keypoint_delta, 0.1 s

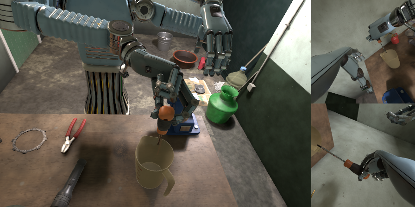R 58 280 271, -18 32 -93, 98 -3 -20, 26, tips 16 69 126, 26 112 128, 7 110 127, -10 64 58, -22 63 51. L 183 262 507, 0 100 0, -11 0 99, 108, tips 16 -23 126, 25 -155 127, 6 -155 127, -11 -156 122, -28 -156 103. Camera 631, 9 68 73, 99 -13 0

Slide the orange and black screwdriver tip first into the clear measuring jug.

R497510500523481489495482498t503519495i498484496m499487496r500501499l501500500 L500500500
